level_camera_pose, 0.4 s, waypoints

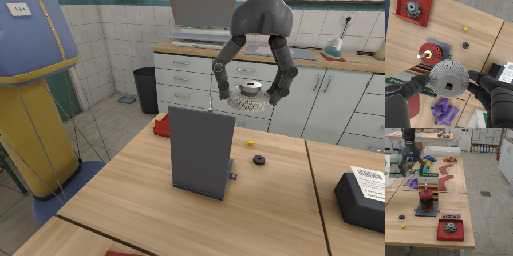R 127 169 412, 0 100 -1, 100 0 -8, 81, tips 0 -52 177, 15 51 178, -15 52 178. Camera 460, 1 54 84, 100 -1 0
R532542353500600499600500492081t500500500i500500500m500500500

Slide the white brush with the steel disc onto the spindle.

R515536364499600499600501492067t500517498i500487499m500486499
